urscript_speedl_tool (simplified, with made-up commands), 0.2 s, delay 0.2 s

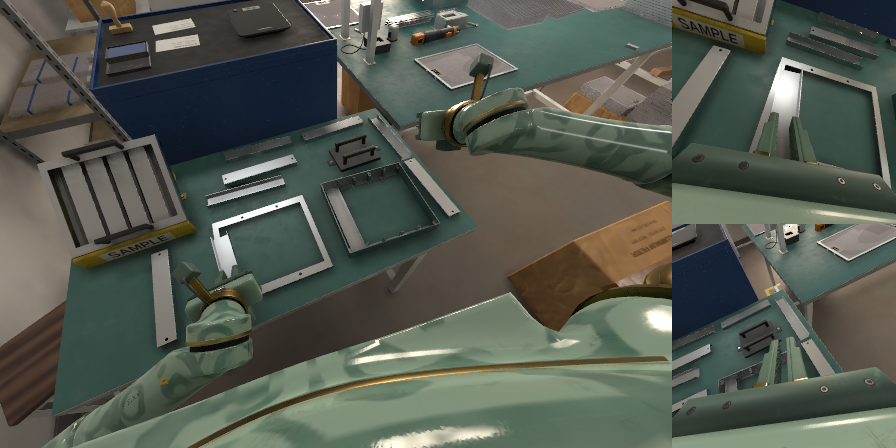R 196 335 455, -11 58 81, 99 0 13, 9. L -223 488 171, -34 65 67, 89 0 46, 17. Base. Head -17 59. Camera 565, 0 86 52, 100 0 0

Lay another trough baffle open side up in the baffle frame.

right: speedl(in_tool([0.000, 0.000, 0.000, 0.00, 0.00, 0.00]), a=5)
right: rq_move(233)
left: speedl(in_tool([0.000, 0.000, 0.000, 0.00, 0.00, 0.00]), a=5)
left: rq_move(209)
set_base([0.107, -0.280, -0.13])
set_head([0.00, 0.00])
